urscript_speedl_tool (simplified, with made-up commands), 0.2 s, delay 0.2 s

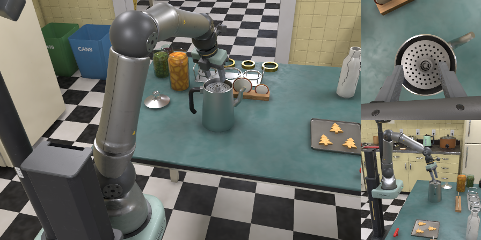R 79 617 1076, 20 94 28, 81 0 -58, 49. Camera 820, -4 59 80, 100 7 0

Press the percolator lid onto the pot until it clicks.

speedl(in_tool([-0.022, -0.216, 0.030, 0.11, 0.00, -0.32]), a=5)
rq_move(135)
